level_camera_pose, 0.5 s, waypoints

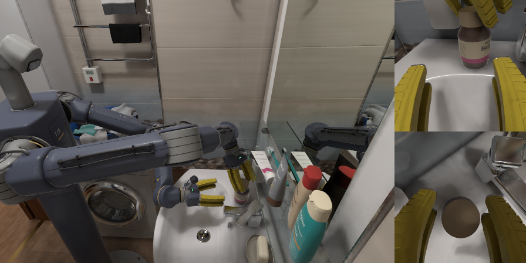R 200 644 624, 37 85 -38, -71 0 -70, 63. L 90 698 638, 95 16 25, 25 0 -97, 83. Camera 1642, -1 52 86, 100 1 0
R550661406537585462429500430063 L522674410595516525525500403083

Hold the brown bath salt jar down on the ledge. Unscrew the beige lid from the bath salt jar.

R550661406537585462428500430058 L549679408600501500500499400078
